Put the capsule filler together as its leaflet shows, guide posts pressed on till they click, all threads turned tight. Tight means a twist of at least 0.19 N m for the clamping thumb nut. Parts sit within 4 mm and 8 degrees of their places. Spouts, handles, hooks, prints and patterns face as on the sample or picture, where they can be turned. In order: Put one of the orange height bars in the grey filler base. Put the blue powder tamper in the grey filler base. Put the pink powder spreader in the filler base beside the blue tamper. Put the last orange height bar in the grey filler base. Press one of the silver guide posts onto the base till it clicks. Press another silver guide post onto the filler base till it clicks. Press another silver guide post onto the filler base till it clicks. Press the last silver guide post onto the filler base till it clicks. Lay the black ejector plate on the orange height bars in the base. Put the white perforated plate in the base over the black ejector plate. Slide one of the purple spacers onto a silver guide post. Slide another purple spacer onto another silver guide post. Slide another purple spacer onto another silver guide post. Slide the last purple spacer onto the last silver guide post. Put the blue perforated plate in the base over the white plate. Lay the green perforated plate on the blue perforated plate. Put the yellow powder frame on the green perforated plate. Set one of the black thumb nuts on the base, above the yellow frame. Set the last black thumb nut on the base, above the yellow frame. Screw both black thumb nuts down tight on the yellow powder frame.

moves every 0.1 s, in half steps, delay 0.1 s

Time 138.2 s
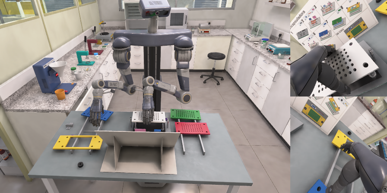C532 R422691489500600500496500400096t515480618i521614619m504615621r488615617l471612597e467674565 L499686485500600494505506600096t515512623i521389620m504393625r487391620l472397603e569673528

L505514504503502497500
L505510504
L503508503t498472503i499518505r501512503
L501510503
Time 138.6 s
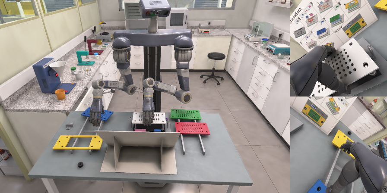C532 R422691489500600500496500400096t515480618i521614619m504615621r488615617l471612597e467674565 L499689486502600496506504600096t515512623i521389620m504393625r487391620l472397603e569673531

L501514503
L502518505
L500526504
L501532503
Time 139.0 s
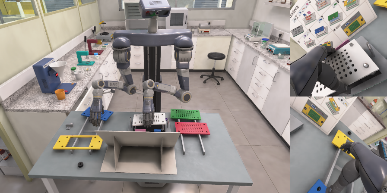C532 R422691489500600500496500400096t515480618i521614619m504615621r488615617l471612597e467674565 L499693486502600496506504600096t515512623i521389620m504393625r488391620l472397603e570674536

L503532503
L500530504
L500526504
L501520503
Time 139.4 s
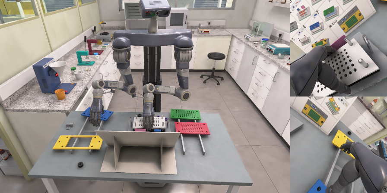C532 R422691489500600500496500400096t515480618i521614619m504615621r488615617l471612597e467674565 L499701486502600496507504600096t515512623i521389620m504393625r487391620l472397603e569675545

hold
L502504505
Li500519505m500516502r501513503
hold
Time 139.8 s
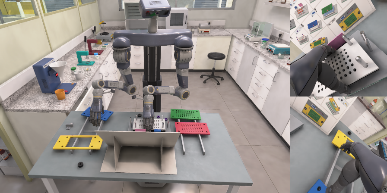C532 R422691489500600500496500400096t515480618i521614619m504615621r488615617l471612597e466674565 L499702486502600495507504600096t515512623i520389620m504393625r487391620l472397603e569675547

hold
Rt500501501i500499501r500499501
Rt500503502i501496503m501498501r499481503l501491505
Rt500506504i502494504m502495503r500442491l503461510
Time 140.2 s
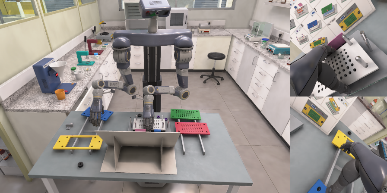C532 R422691489500600500496500400096t515480618i521614619m504614621r488614617l471612597e466674565 L499702486502600496507504600096t515512623i521389620m504393625r487391620l472397603e569675547

Rt500507504i502493504m502493504r502431465l507433491
Rt500507504m502494504r503449449l506439464
Rt500504502m501496502r502480459l503465455
Rl502492470
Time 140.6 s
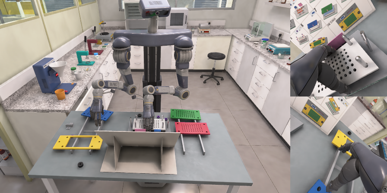C532 R422691489500600500496500400096t515487623i523607624m506608625r489541578l477540580e467674565 L499702486502600496507504600096t515512623i521389620m504393625r487391620l472397603e569675547

Rr501500494l502500491
Rt500499500l500501497 L501496503500500500500
Rr500500498l501500498
L501498503
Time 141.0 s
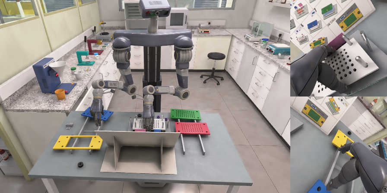C532 R422691489500600500496500400096t515488623i523606624m506606625r490540567l478539561e467674565 L499702486501600495507505600096t515512623i520389621m503393625r487391621l472397603e569675547

hold
L501496503500500500500r501514504
hold
hold
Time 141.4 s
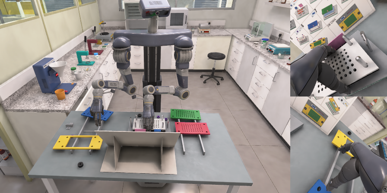C532 R422691489500600500496500400096t515488623i523606624m506606625r490540566l479539560e466674565 L499702486501600495507505600096t515512623i520389621m503393625r487391621l472397603e569675547

Lr501516504
hold
hold
hold
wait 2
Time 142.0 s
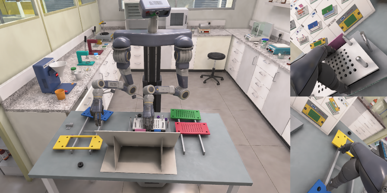C532 R422691489500600500496500400096t515488623i523606624m506606625r490540566l479539560e466674565 L499702486501600495507505600096t515512623i520390621m503393625r487391621l472397603e569675547

R494500500500506500500t500502501i500499501m500498500 L501504503t499484503i500510503m501508501r501509502
R484502496500514500500t500504501i500496501m500496500 L503508503503498499500t500499500i500501500m500501500r500501500
R475504493500524500500t500506502i500494502m500498500l500501499 Lt500501500i500499499m500499499r500499499l500499499
R469506491499530502500t500502501i500497501m500497500l500501500 Lt500503500i500498499m500498499r500498499l500498499
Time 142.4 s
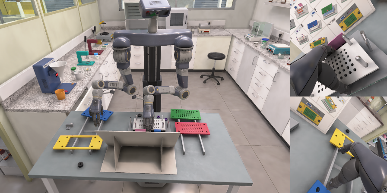C532 R419691488500600500486500401096t515491624i523600626m506603625r490540566l479539560e466674564 L499702486502600496507504600096t515514622i520388620m504391624r487390620l472397603e569675547

R467506490499534502500t500506501 Lt500503499i500497498m500497498r500497498l500496497
R466506489500534500500t500515503i500498501m500493501r500501498l500500498 L502498505t500504498i500492494m500494496r500495497l499491494
R466506488500534500500t500504500i500499499m500495500r500501500l500499500 L502482505t501507495i500490492m500493495r500495496l500492495
R466506488499534502500i500495499m500495500r500500501 L506460507t500507495i500492495m500495497
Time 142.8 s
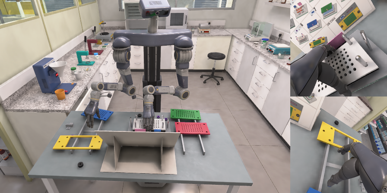C532 R411693485500600501461501408081t515502627i523598627m506598626r490540565l479539558e465674562 L500701486502600497507503600096t515520620i520381614m504385620r487385617l472391599e569675545

R466506488499534502500i501500499m500496500l500500501 L520444522500498500500t500502498i501498500m500499500r500500499
R466506489498534499500t500499499i501497500m500495500 L534440540502498501500t500498501i501504504m500502501l500499499
R469504493498532499500t500503500i500496500 L542454554t503497501i500506505r500501501e483494615
R472504494499528502500t500504500i500496500m500496500 L547472558502498501500t502498501i500507505e487480640
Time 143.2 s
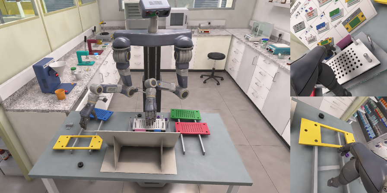C532 R403695482500600500439500421080t515499625i524594626m506593626r490540566l478539559e464675558 L505690494501600497506503600096t516522618i521381616m504385620r487385616l472389597e567675557

R473504492499528502500t500504500i500497500m500495500 L553480564t500499501i500505504e503464637
R470506489500532500500t500503500i500496500m500495500 L560480569502498501500
R466506488500534500500t499503500m500495500 L565480573504498500500
R466506488499534502500t499503500i500497500m500496500 L564482570i500501500
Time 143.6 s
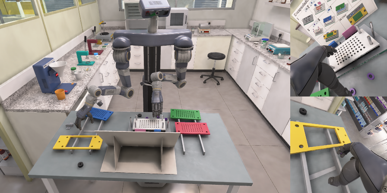C532 R396696480500600500422500438071t515503625i524589626m506587626r490540566l478539559e462675552 L518685509500600499504501600096t516521619i521386620m504385620r487385617l472388597e572665585

R466506488499534502500t500509500i500496500m500495500 L551490559503498499500
R466506488500534500500m500495500 L532508540
R466506489500534500500t500510500i500491500m500495500 L518518521
R464508489502536501500t500503500i500496500m500495500
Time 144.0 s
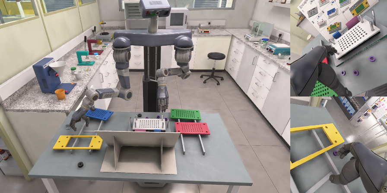C532 R388698477500600500408500460057t515512625i524584626m506582626r490540566l478539559e459675544 L526686518501600500504500600096t516521619i521386619m504385620r487385617l472388597e582654597

R464508487502536501500t500503500i500495500m500495500 L501504503
R464506487499534502500t500503500i500495500m500495500
R466506489499532502500m500494500
R467506490500532500500t500504500i500495500
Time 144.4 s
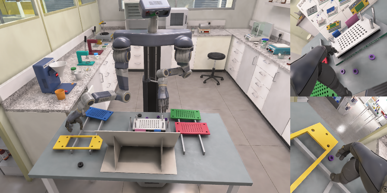C532 R380700474500600500401500485046t515515625i524577626m506575626r490540566l478539559e456673534 L526686518501600501503499600096t516521619i521386619m504385620r487385617l472388597e582654597

R471504492500530500500t500504500i500494500m500496500
R479504494500522500500t500505500
R487502495500514500500t500505500
Rt500507499i500496499m500497499r500500499l501500499
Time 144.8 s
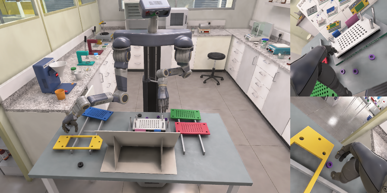C532 R375701472500600500400500503037t515520625i524572626m506571626r490540566l478539559e454671527 L526686518501600501503499600096t516521619i521386619m504385620r487385617l472388597e582654597

Rt500502500i500499500m500500499r500501500l501500500
Rm500501500r500501500
Ri500502500r500500501
R502504501t500499500i500501500
R500516494
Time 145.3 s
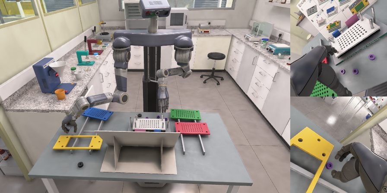C532 R375701472500600500400500503034t515523625i524571625m506572625r490540566l479539559e454671527 L526686518501600501503499600096t516521619i521386619m504385620r487385617l472388597e582654597

R501526492
R500528494r500500499
R501528498
R502522501497500501500
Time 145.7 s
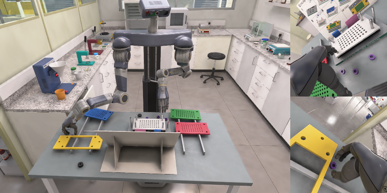C532 R375707470500600500400500503035t515522625i524572626m506572625r490540566l479539559e454671527 L526686518501600501503499600096t516521619i521386619m504385620r487385617l472388597e582654597

R502516501
hold
hold
R501502503t500504500i500496500m500496500
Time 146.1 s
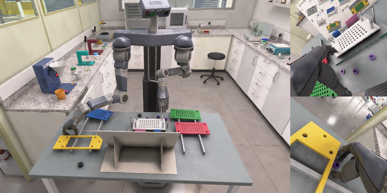C532 R375709470500600499400500503035t515522624i524572626m506572625r490540566l479539559e454671528 L526686518501600501503499600096t516521619i521386619m504385620r487385617l472388597e582654597

Rt500505500i500494500m500495500
Ri500494500m500495500
Rt500506500i500494500m500495500
Rt500506500i500494500m500495500
